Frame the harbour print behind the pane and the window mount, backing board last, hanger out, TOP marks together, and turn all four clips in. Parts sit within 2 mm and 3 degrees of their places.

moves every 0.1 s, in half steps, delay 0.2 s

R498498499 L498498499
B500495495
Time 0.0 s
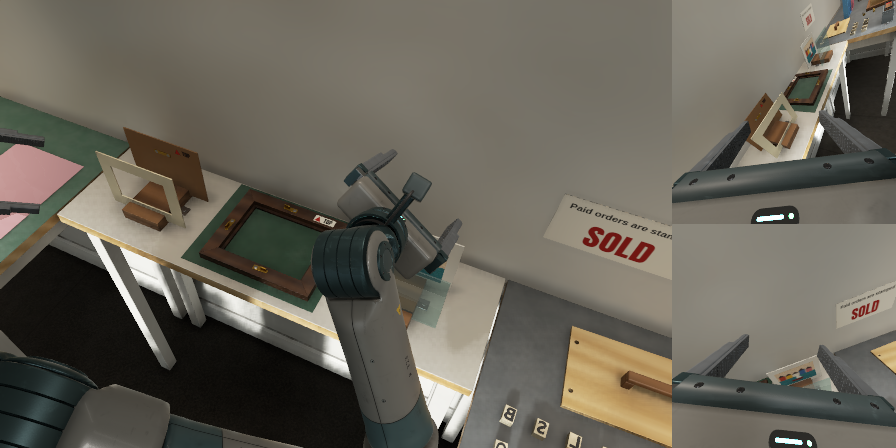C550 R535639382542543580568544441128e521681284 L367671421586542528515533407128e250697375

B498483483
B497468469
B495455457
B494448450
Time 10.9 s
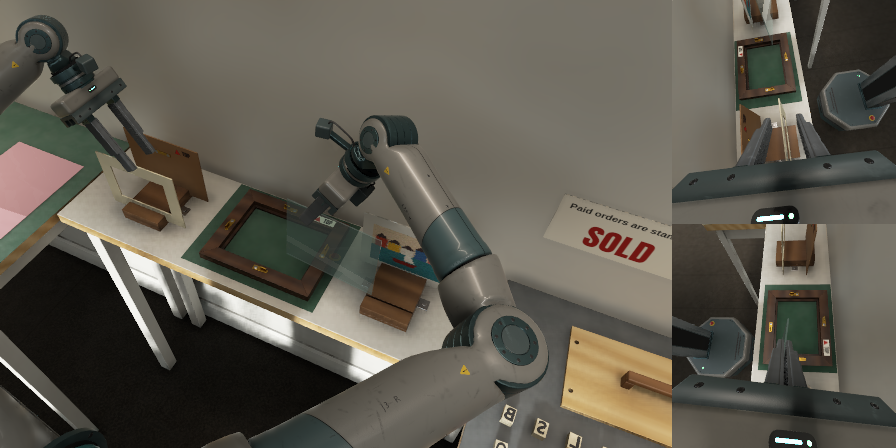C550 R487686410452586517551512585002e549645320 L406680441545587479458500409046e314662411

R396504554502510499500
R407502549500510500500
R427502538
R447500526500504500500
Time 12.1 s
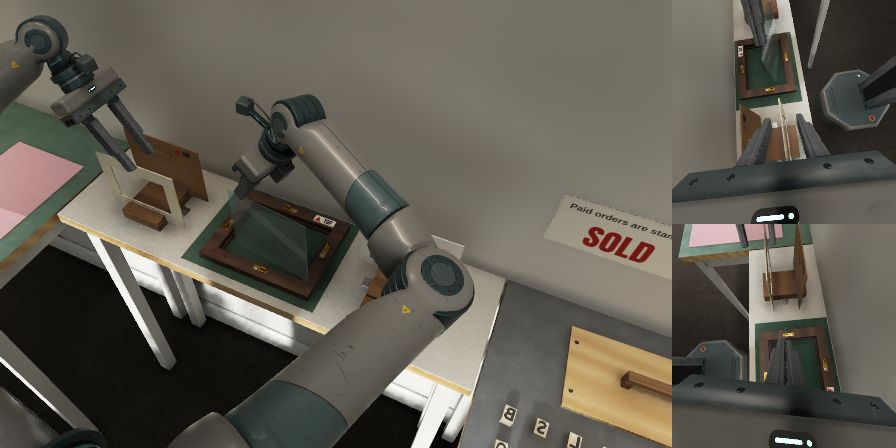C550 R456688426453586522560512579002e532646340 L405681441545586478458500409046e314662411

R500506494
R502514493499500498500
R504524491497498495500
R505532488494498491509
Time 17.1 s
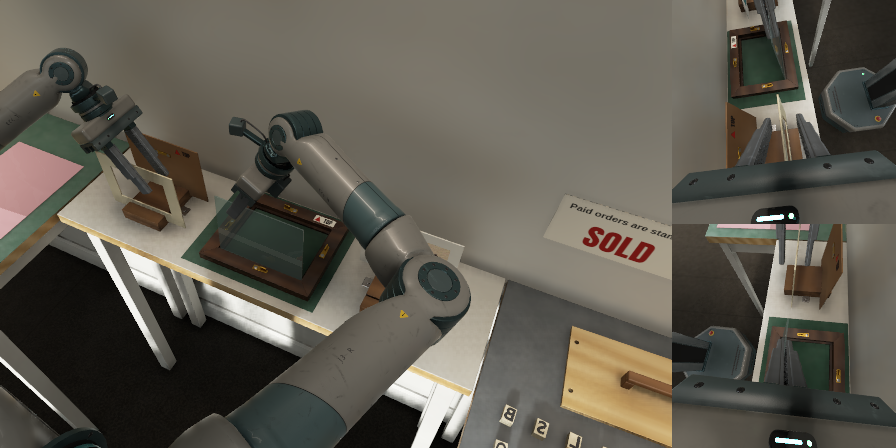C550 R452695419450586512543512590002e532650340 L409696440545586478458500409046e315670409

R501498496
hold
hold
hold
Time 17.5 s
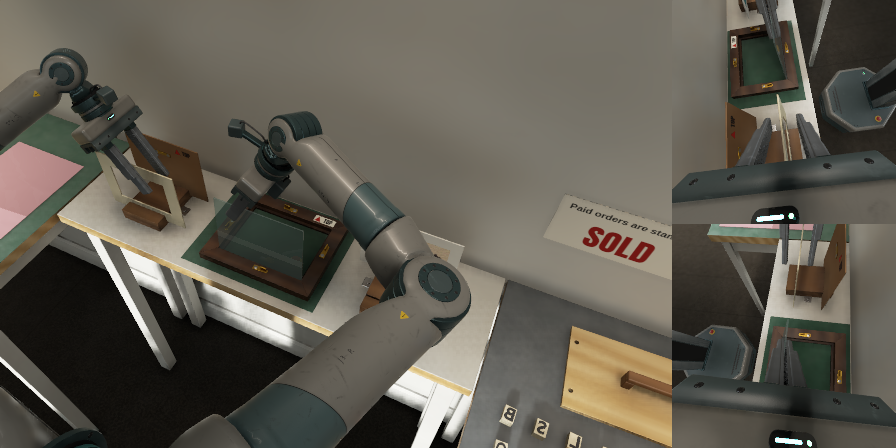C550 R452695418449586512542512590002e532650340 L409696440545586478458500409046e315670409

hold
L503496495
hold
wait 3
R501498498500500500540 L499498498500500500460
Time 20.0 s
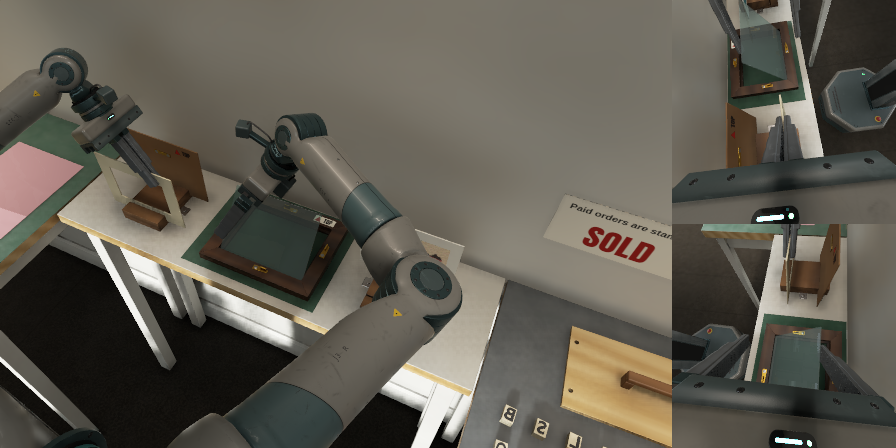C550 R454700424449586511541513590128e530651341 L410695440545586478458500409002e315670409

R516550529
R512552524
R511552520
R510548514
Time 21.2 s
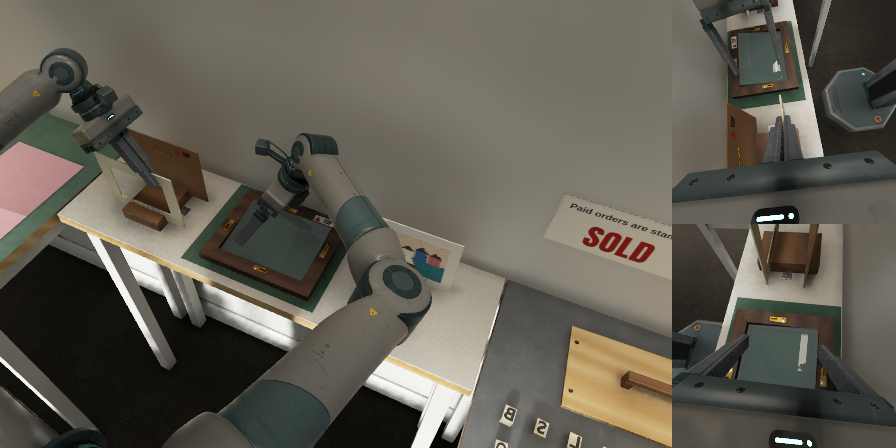C550 R459719434449586511542513590128e521660345 L410695440545586478458500409002e315670409

R502470499
R511448493499508498500
R525428485499522496500
R549418473497540495500
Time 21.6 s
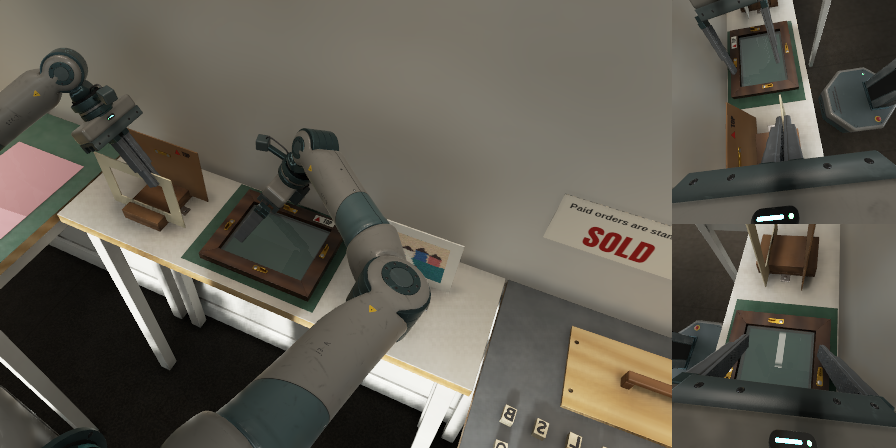C550 R460716435450586511542513590128e521659346 L410695440545586478458500409002e315670409

R570424461496558493500
R587432453494572491500
R594438447494578491500
R596438446492580492500 L501488496
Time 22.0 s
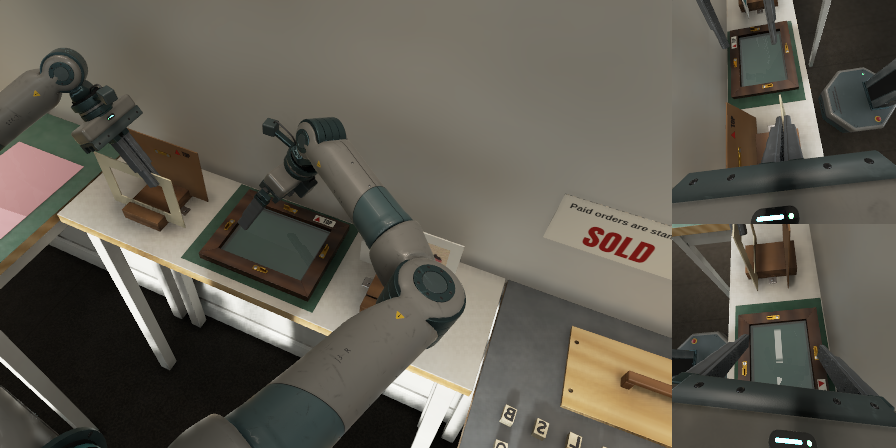C550 R471702430460588524569512572128e535650337 L410695440545586478458500409002e315670409

R595440444492580492500 L501470496
R595440444492580492500 L507450496
R597440444494580491500 L519434495497498503500
R597442444494580491500 L546440488489496505500
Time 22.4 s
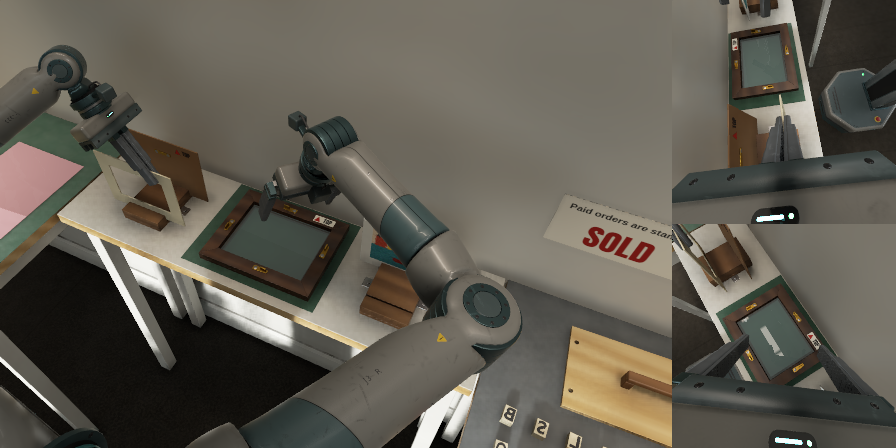C550 R487692421479591535595509531128e546641325 L410692440546586478458500409002e315668410

R597444446492580492500 L584462480484494508500e584464536
R594452449492580492500 L612488471484492508500e597472532
R589460454494580491500 L624500461489490505500e599488524
R584468457494580493500 L626504453494488502500
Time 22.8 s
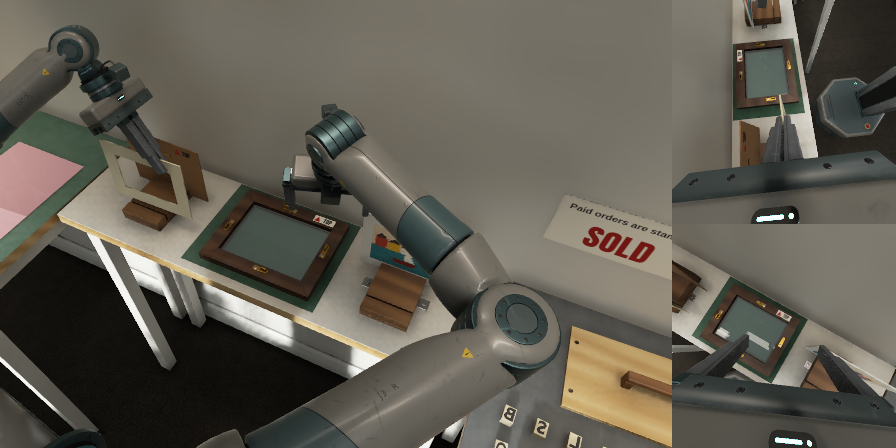C550 R502683413499593537599505489128e550635319 L419684438543586473460492409002e323664414

R579472463496580493500 L623504447498488501500
R575482470497580495500 L623504447500488500500
R573490477498580494500 L623504447499490498500
R570500482498580494500 L625504449499490498500
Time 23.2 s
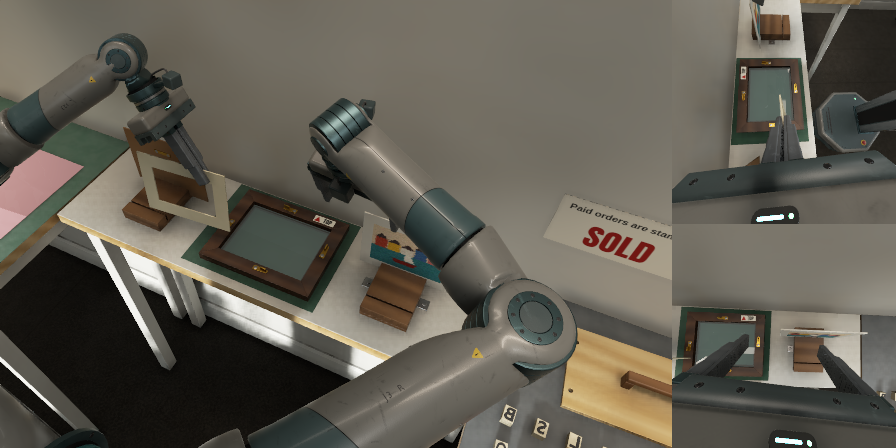C550 R519677405521594528579500439128e552629317 L444686429543586473467487406002e344663418

R566506483500580494500e486480524 L625504449501488498500
R562508486501580496500e485466522 L619504448502488499500e600506488
R560506484503580495500e485452521 L609504451502490499500
R560508484501580496500e481454523 L590504458500492500500
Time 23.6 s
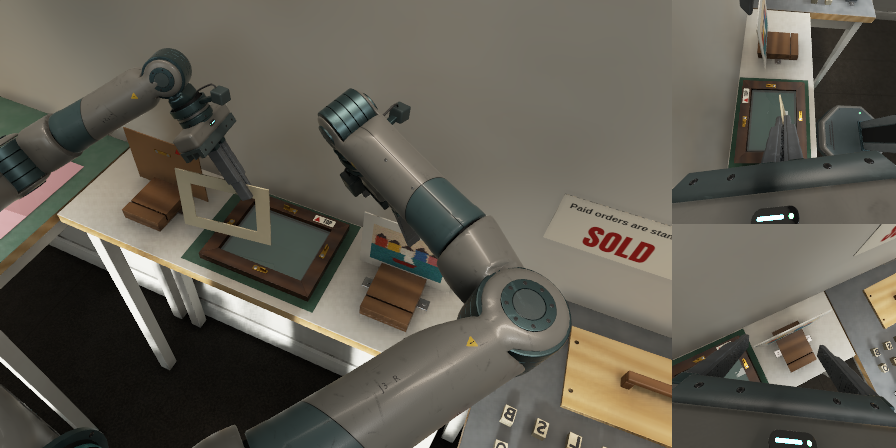C550 R530678403533593516546498411128e550628319 L464686422545586476473487405002e356663417

R560504486501580496500e478462528 L569500470499494498500
R557506487501578496500e476468533 L544498480
R552506486501576496500e475474531
R545504488503566495500 L505498497
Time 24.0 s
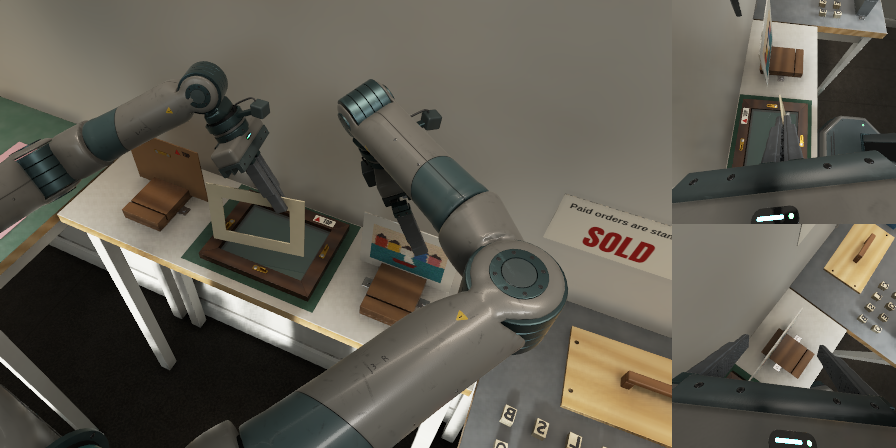C550 R541680401538592498499498400128e548619322 L479687415546586478477487404002e371664415

R534504489501552496500
R521502493501534496500e485494521
hold
hold
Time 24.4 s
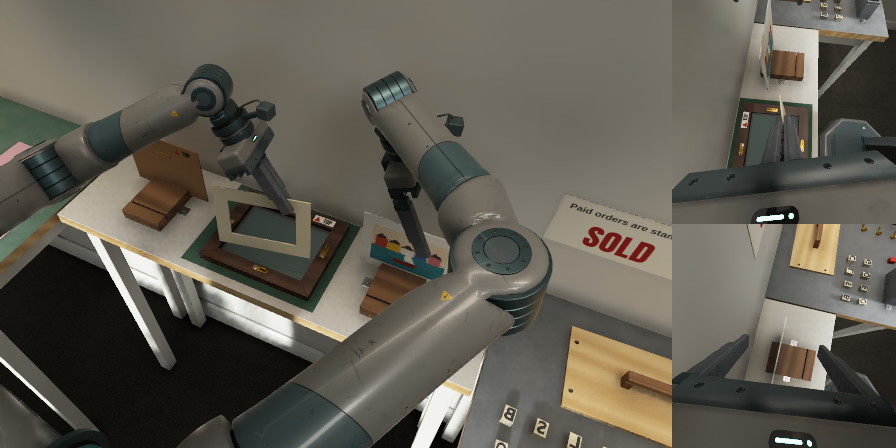C550 R549682399537591483460499408128e544616327 L481687415547586478477487403002e373664415

hold
R498498499500500500500
hold
R498498499
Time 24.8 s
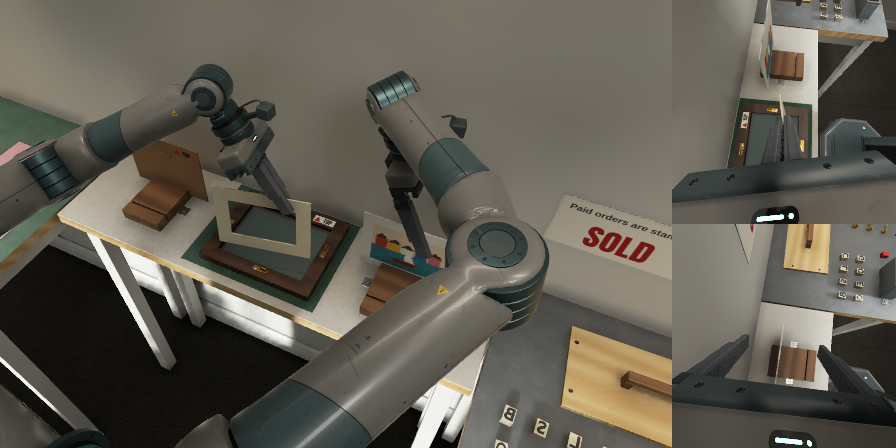C550 R549681399537591483458500409128e544615327 L481687415547586478477487403002e373664415

hold
hold
R496496499 L496498499
R494496500 L494498500
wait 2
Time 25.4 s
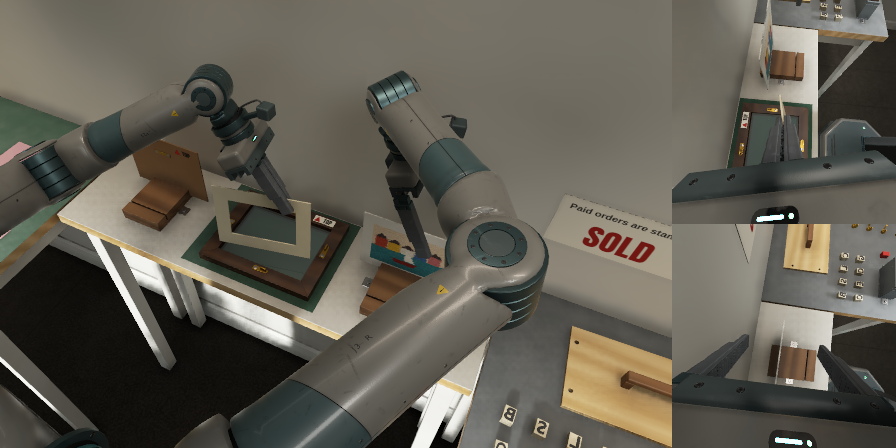C550 R549682399537591482458500409128e544615327 L481687415546586478477487403002e373664415

hold
hold
R499504498500500500460 L498512499500498500500
R501514498500500500460 L498526499
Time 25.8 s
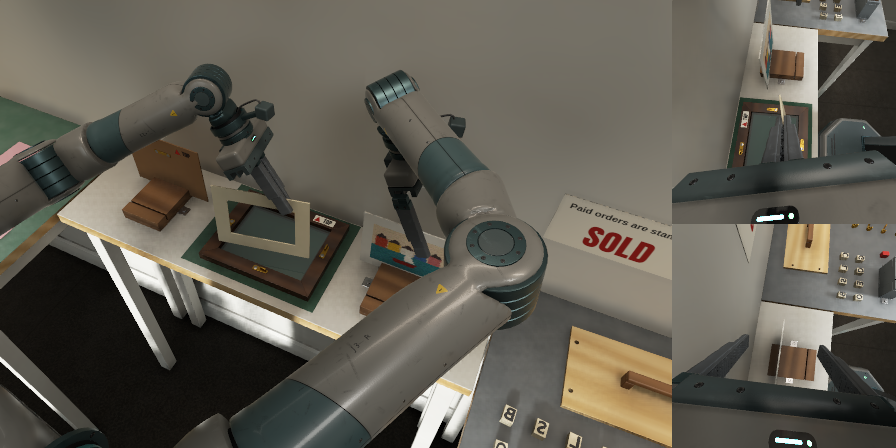C550 R549681399537591482458500409128e543615328 L481688415547586478477487403002e373664415

R503526497500500500460 L499536498
R505534497500500500460 L499536496
R505538495500500500460 L495526487500508500500
R507538494500500500490 L490512476502518499500
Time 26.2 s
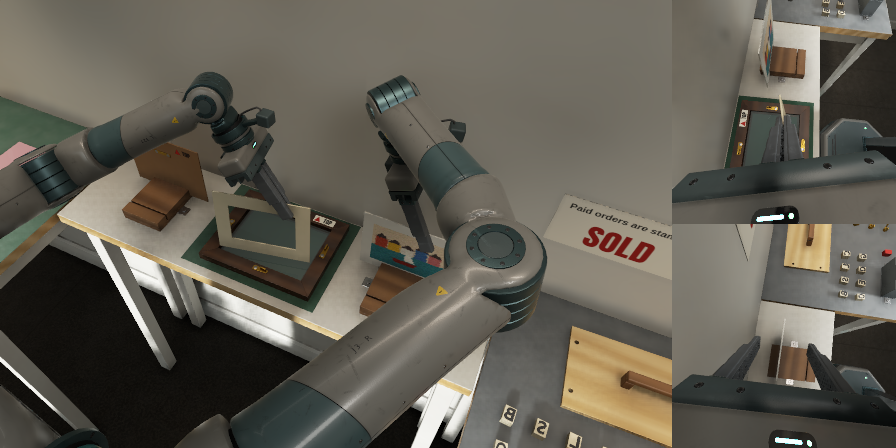C550 R550685399537591482458500409056e544617328 L481693415547586478478487403002e372667414

R505538495 L487500466502524499500
R505538495 L487498464500524500500
R505532495 L487496466498522501500
R503522497 L489496474498518501500
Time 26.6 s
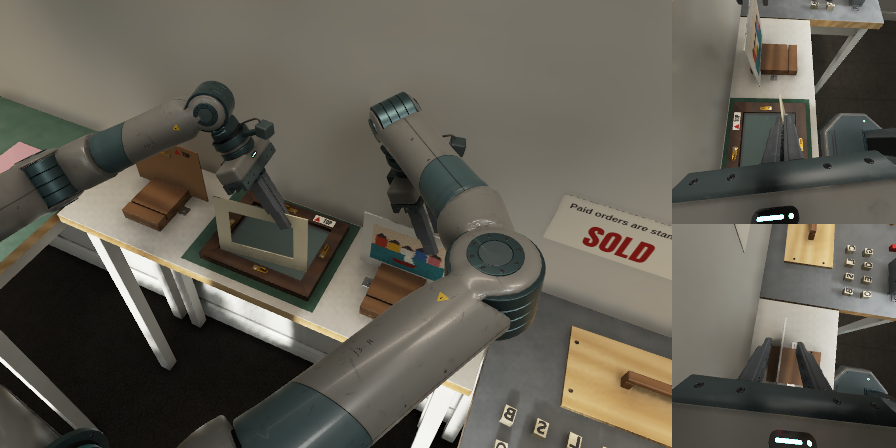C550 R551693398537591482458499409046e545621327 L479695410544586473467488406002e372668413

R501512498 L491496480500512500500
L493498487500508500500
hold
L497498497
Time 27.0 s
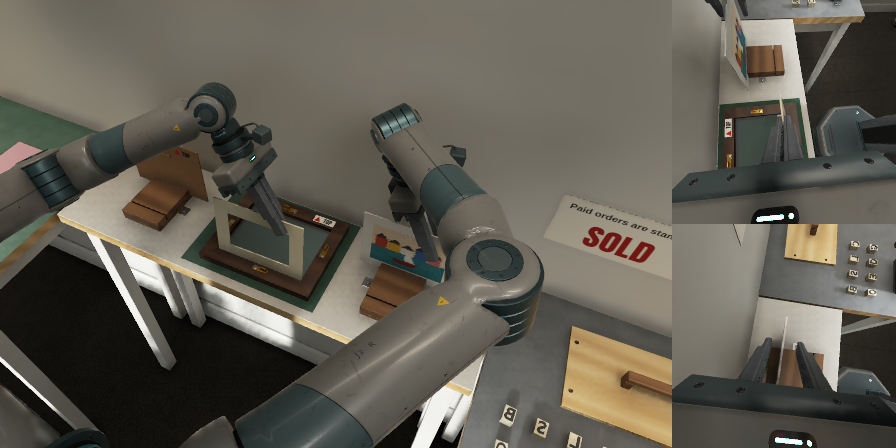C550 R552696398537591482458499409046e545623327 L478695407541586470459488410002e372668413

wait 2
R498498499502500499460 L498498499500500500540
R498498499502500499460 L498498499500500500540
R498498499500500500461 L498498499500500500540
L498500499500500500540
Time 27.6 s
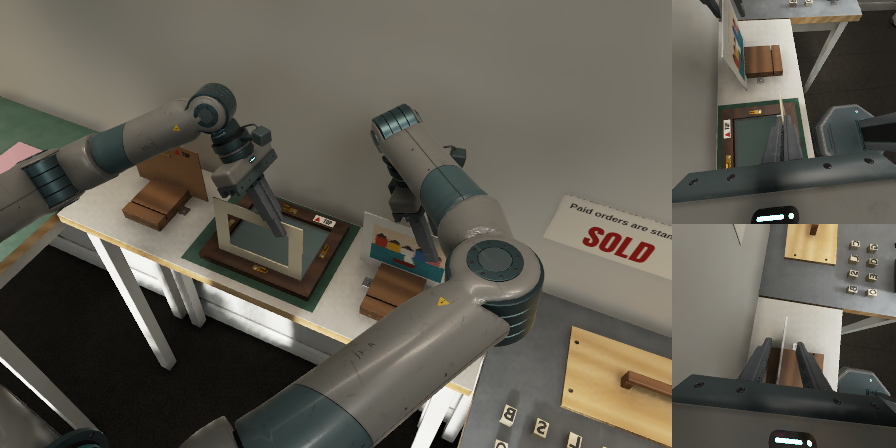C550 R552696398537591483458500409023e545623327 L478695406541586469458488410022e372668413

L498498499500500500540
L498498499500500500540
L498498499500500500540
L498498499500500500514
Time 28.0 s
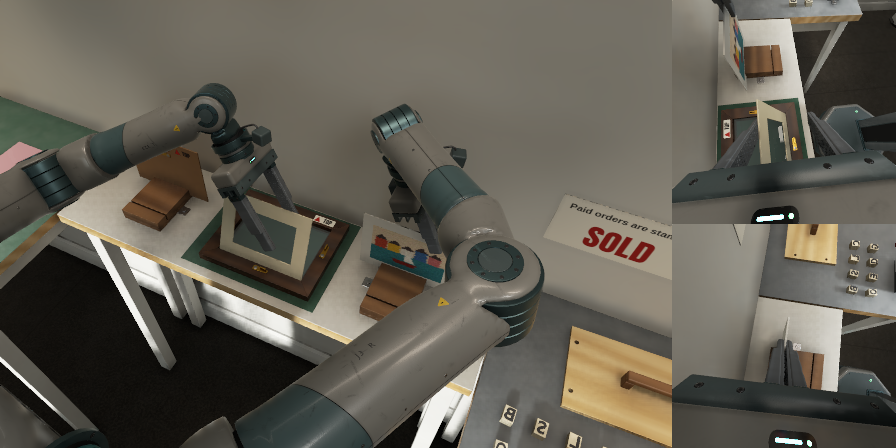C550 R552696398537591482458500409002e545623327 L478695406541586469458487410086e372668413

hold
hold
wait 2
L502504506
L506514517
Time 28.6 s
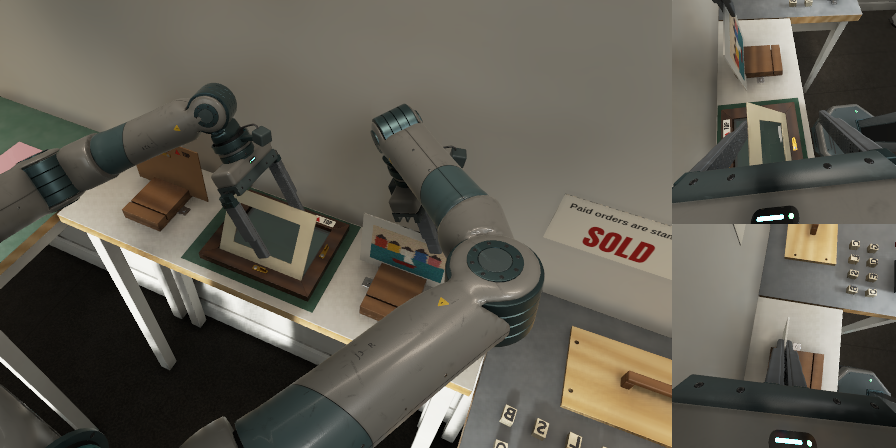C550 R552696398537591482458500409002e545623327 L478695406541586469458487410128e372668413

L511526528
L515536535
R498488499 L516542537
R498472499 L515546535
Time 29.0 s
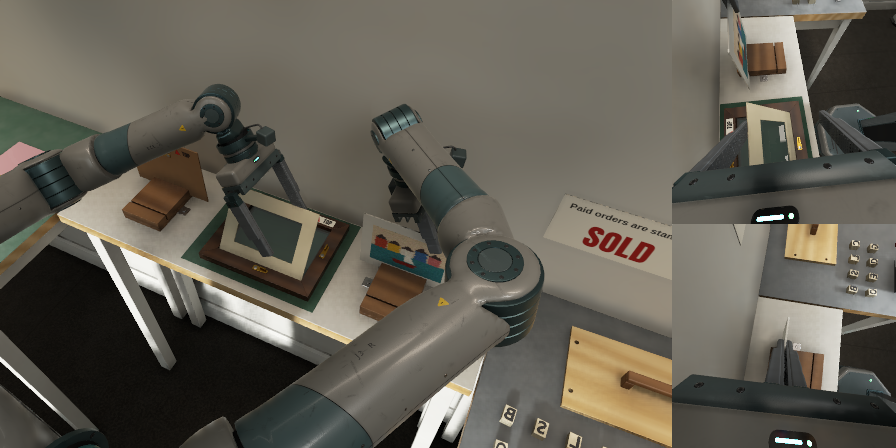C550 R552696398537591482458500409002e545623327 L480699411541586469458487410128e374668413

R494450500500496500500 L513550534
R486432504502488499500 L512552530
R473436509502472499500 L510552524
R455456516500450500500 L507552519
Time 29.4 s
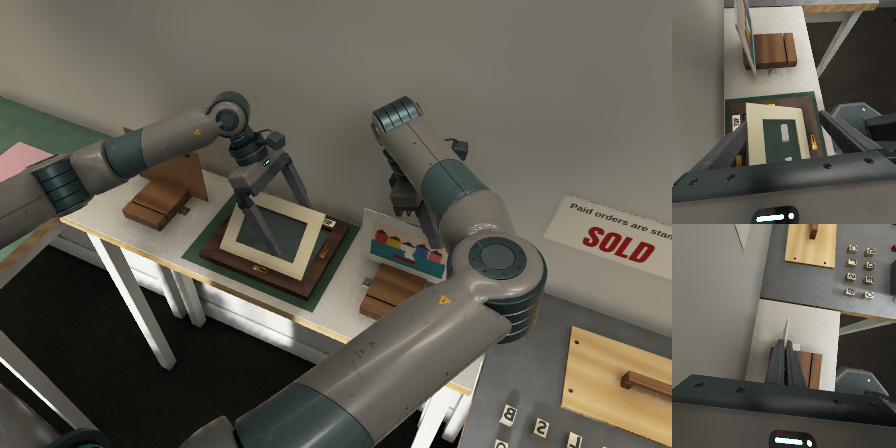C550 R551690398537591483460500409002e545619326 L483708417541586469458487410128e377670411

R440482522500434500500 L504548515
R433494528500426500500 L503544512
R429498529500424500500e503494495 L502532508
R429498529500424500500e502490493 L502516506
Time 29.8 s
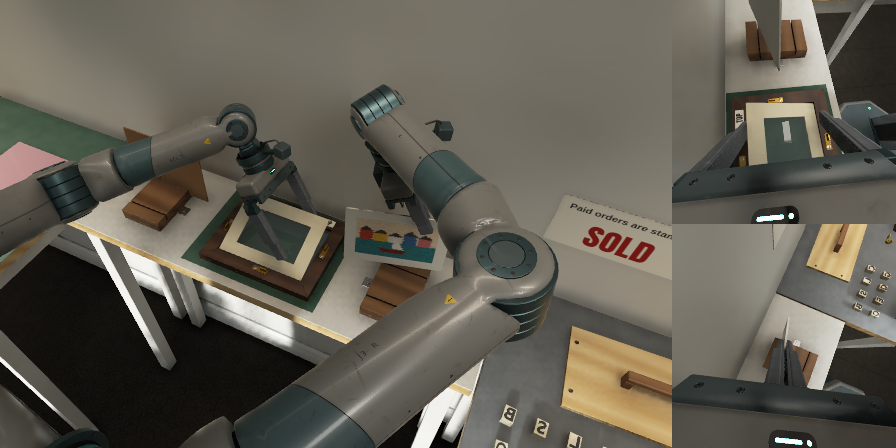C550 R543685402541591497494500400002e546616324 L485717420541586469458487410128e379673410

R427498527500424500500 L502504506
R427498527501424502500 L502498506
R424496526501424502500 L502496506
R424498526501422502500 L502496506
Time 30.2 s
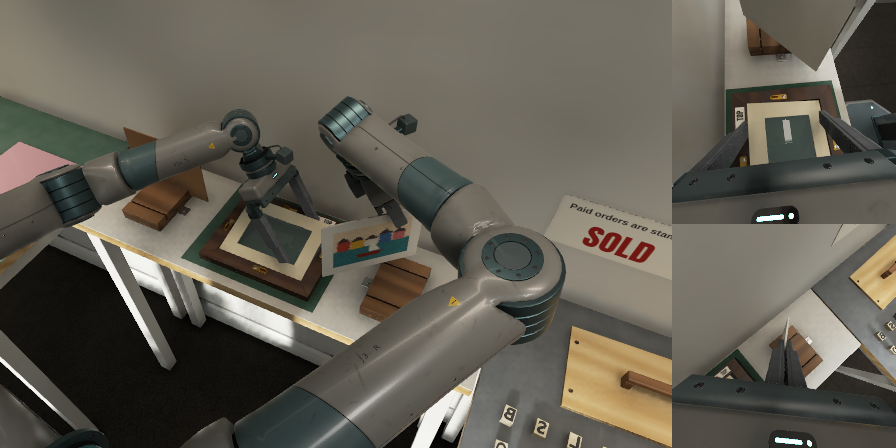C550 R532685407539591514534500406002e547615323 L485719421541586469458487410128e380673409

R422498526500422500500 L501488504
R420498527500422500500 L499472502
R414498527501424502500e501508502 L489452505
R409500524501424504500e499508504 L474434511502500499500
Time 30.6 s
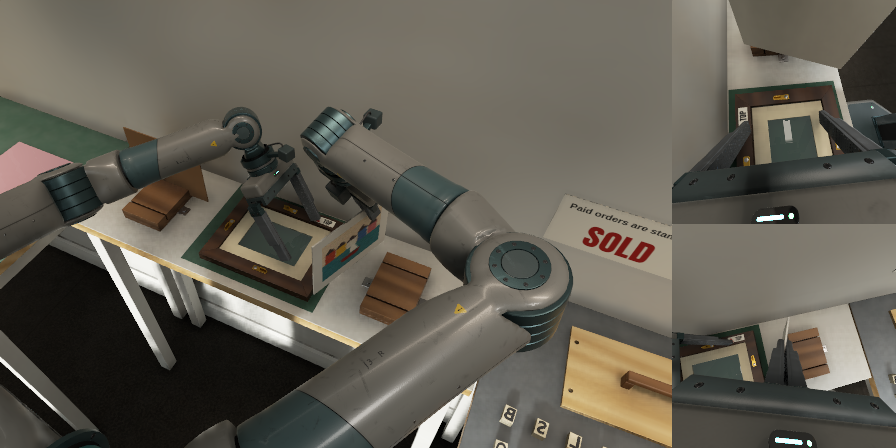C550 R518685412527591531577500436002e548615321 L486717422541586469458487410128e381672409

R405500525499424504500e496510509 L451430525e465476517
R401502524500424506500e493514514 L423438539503500497500
R399504524500424506500 L402448552503500497500
R394504523500422506500 L393454559505500497500
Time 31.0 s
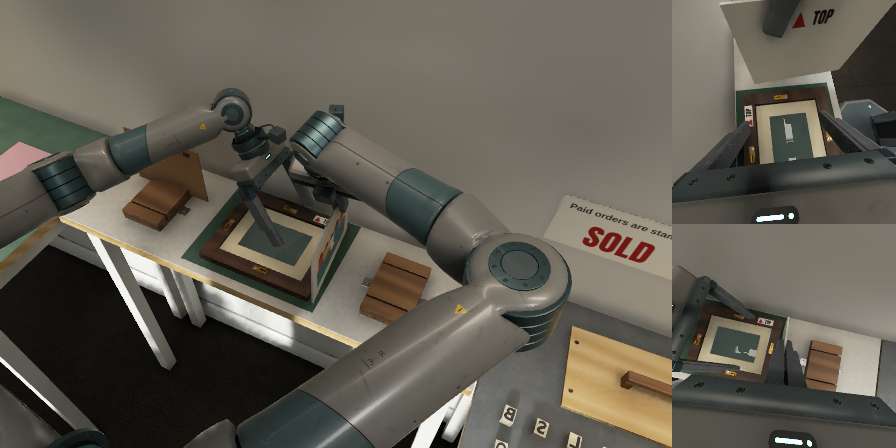C550 R502685416508592539597502477002e547617323 L479706426541586470458489410128e375668413

R394504521498422507500 L391454559
R394504521498422509500 L393456557504500499500
R393504520498424509500 L393456557504500499500
R395504519500424508500 L393456557506500498500
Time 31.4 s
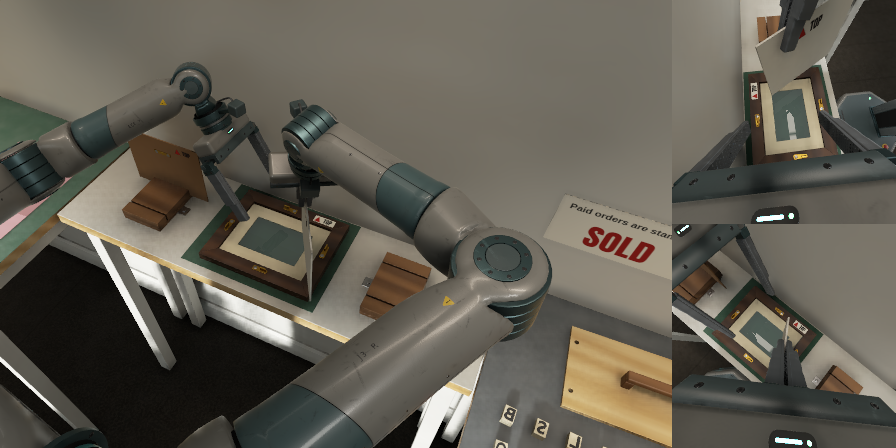C550 R484686421486592536597506523002e544620328 L460699437543586473458492409128e359665417

R399504516500426508500 L393456557506502498500
R403504515500428508500 L393456557
R416504510500436506500 L393456557504500499500
R434502507499450504500 L393456557504500499500
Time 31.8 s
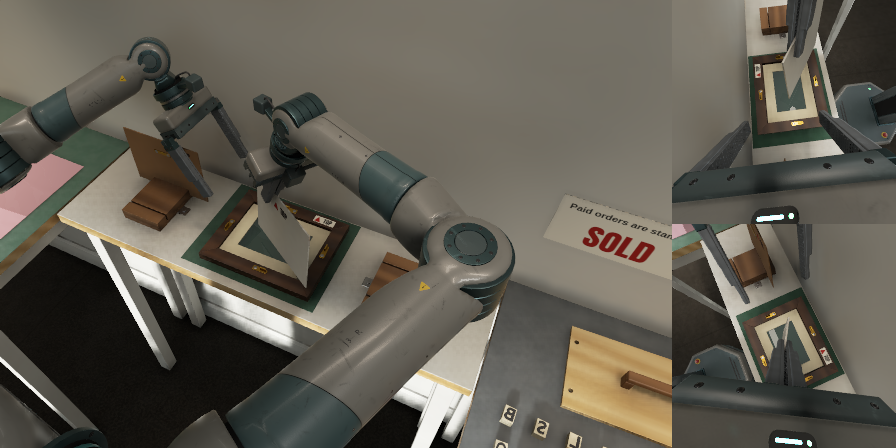C550 R468687424469591526580510559002e539624335 L444692446544586475458495409128e348661418

R457500503501468504500 L398458553506500498500e447476502
R480496501501484502500 L405460549e457476501
R495498497 L424466541504500499500e467480500
L442472532
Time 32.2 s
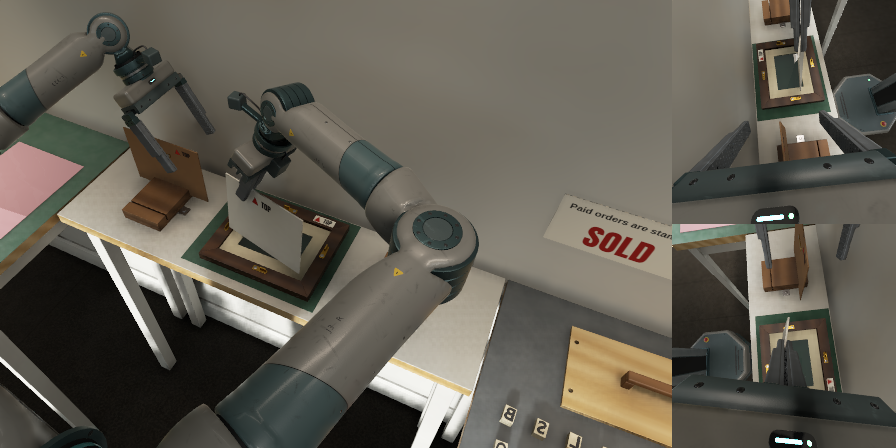C550 R457688425461590516560512579002e531629343 L423684457545587478458498409128e334656419

L463482518502500499500
R501498498 L481490507
hold
L499498498
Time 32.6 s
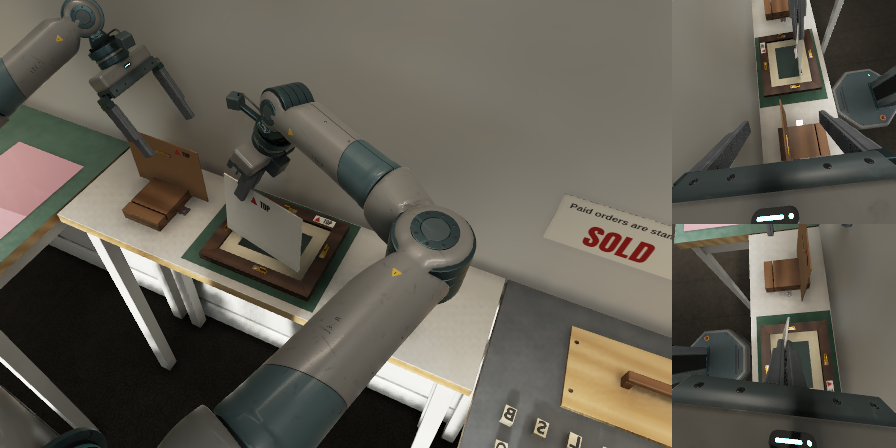C550 R457688425460590516560512579002e531629343 L415681462545586478458499409128e329653418

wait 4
R503498495 L503498495
hold
hold
hold
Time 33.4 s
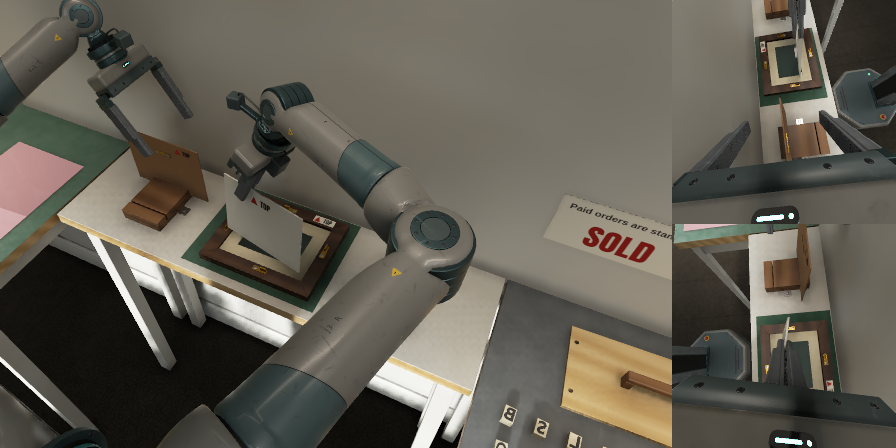C550 R457688425460590516560512579002e531629343 L415681462545587479458500409128e329653418

R501498498
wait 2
R501510498 L503506497500500500460
R501524498e497512503 L507514494500500500460
R501532498e497512503 L509526494500500500460
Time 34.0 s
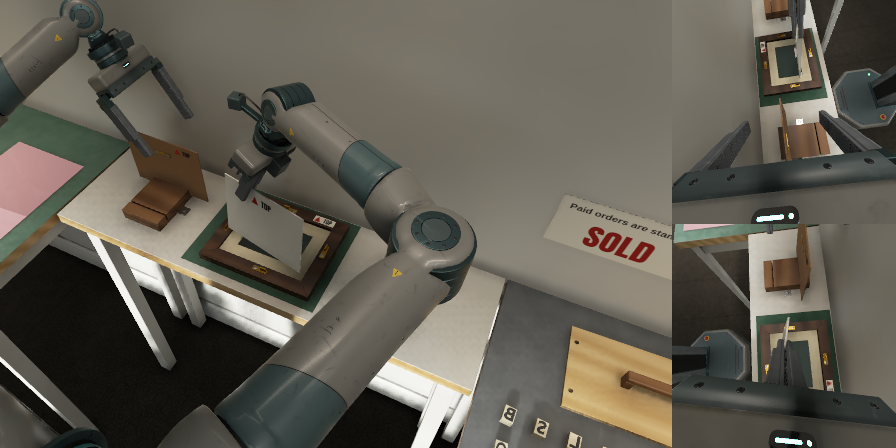C550 R457688425460590516560512579002e531629343 L415681462545587479458500409128e329653418

R501530496e497516503 L511532493502500499460
R495520487500492500500 L511538493502500499460
R488510476500484500500 L511538493500500500486
R484502469500476500500 L510540491
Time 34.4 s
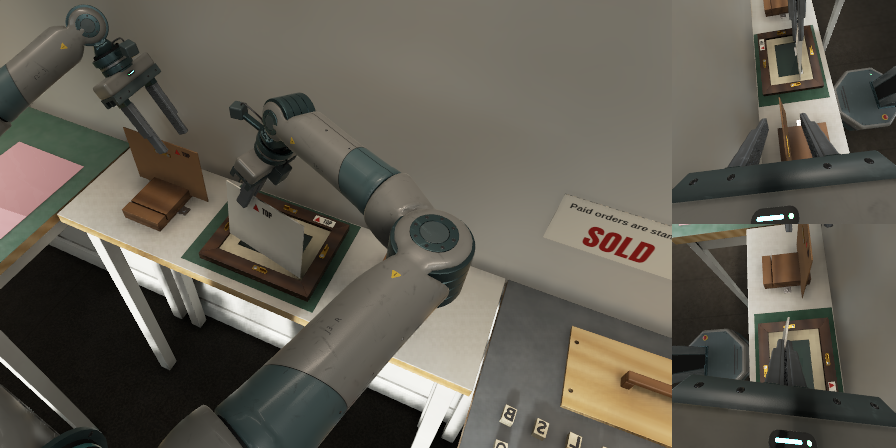C550 R457694425460590515559512580002e531631343 L417686461545587479458500409048e330655418

R481498468500474500500 L511536493500500500500
R484498471500478500500 L509530494
R487498474500482500500 L507524494
R491498480
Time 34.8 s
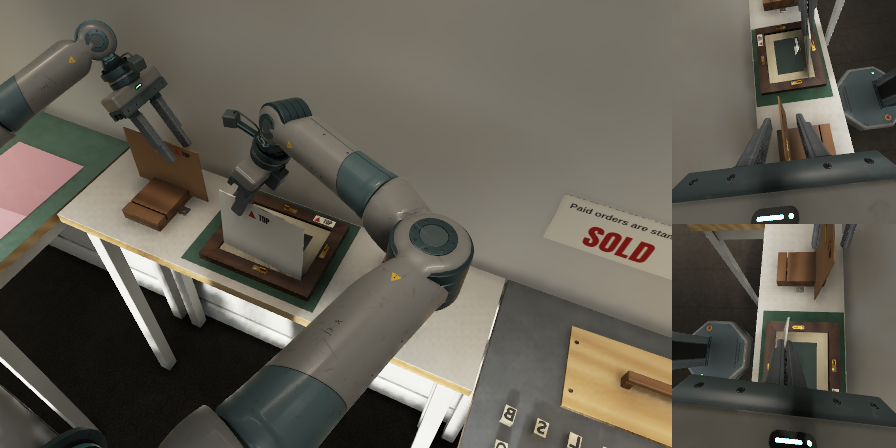C550 R454694420458590510547512588002e531633343 L419694460545587479458500409045e330659417

R495496487500494500500 L503504497
R498496492
R501498496500498500500
hold
